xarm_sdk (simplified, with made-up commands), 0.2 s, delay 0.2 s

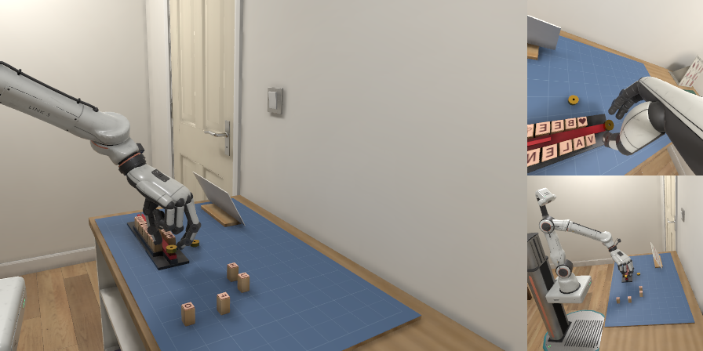R 525 23 79, -1 0 -100, 84 -55 -1, 42, tips 21 34 177, 33 98 178, 9 98 178, -14 57 94, -30 56 84. Base. Camera 344 -891 489, 41 87 -26, 91 -42 3
arm.set_servo_cartesian([525.2, 23.3, 78.6, -179.4, 0.4, 56.9])
arm.set_gripper_position(263)
arm.move_thumb(21.3, 34.5, 176.9)
arm.move_index(33.4, 97.9, 178.3)
arm.move_middle(8.8, 98.0, 177.7)
arm.move_ring(-13.6, 57.0, 94.0)
arm.move_little(-30.2, 55.9, 84.1)
base.move(0.0, 0.0, 0.0)

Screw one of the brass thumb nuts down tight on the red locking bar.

arm.set_servo_cartesian([524.0, 23.8, 78.9, -180.0, -0.3, 80.3])
arm.set_gripper_position(259)
arm.move_thumb(21.4, 34.5, 176.9)
arm.move_middle(8.8, 98.2, 177.5)
arm.move_ring(-13.7, 57.1, 94.2)
arm.move_little(-29.9, 55.9, 84.1)
base.move(0.1, 0.0, 0.0)
